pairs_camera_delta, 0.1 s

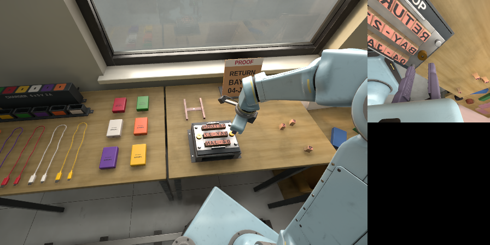R 215 11 602, 0 56 83, 49 -72 49, 28. Base. Camera 628, 0 -57 -82

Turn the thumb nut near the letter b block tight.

position x=+33 y=-16 z=-21 rotation rx=+0.0 ry=+0.1 rz=+0.0 grip=+19 | base forward=+0 left=+0 turn_left=+0.0
